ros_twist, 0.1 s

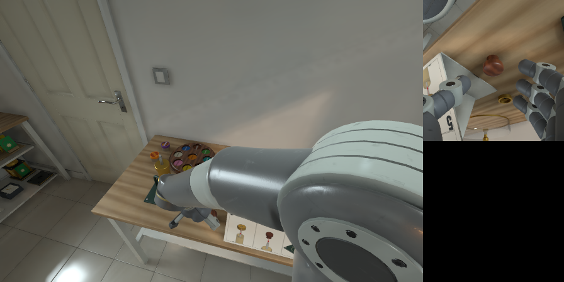R 374 239 90, 35 -24 -90, 70 71 8, 66, tips 0 -46 176, 30 43 178, 0 44 178, -30 43 178. Base. Camera 24 169 723, 77 12 -62, 15 -99 0

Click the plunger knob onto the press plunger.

twist: {linear: {x: 0.043, y: -0.030, z: -0.106}, angular: {x: 0.00, y: 0.00, z: 0.00}}
gripper: {position: 0.058}
thumb: {thumb_x: 0.000, thumb_y: 0.013, thumb_z: 0.000}
index: {index_x: 0.000, index_y: -0.018, index_z: 0.000}
middle: {middle_x: 0.000, middle_y: 0.000, middle_z: 0.000}
ring: {ring_x: 0.000, ring_y: -0.015, ring_z: 0.000}
cmd_vel: {linear: {x: 0.000, y: 0.000}, angular: {z: 0.00}}
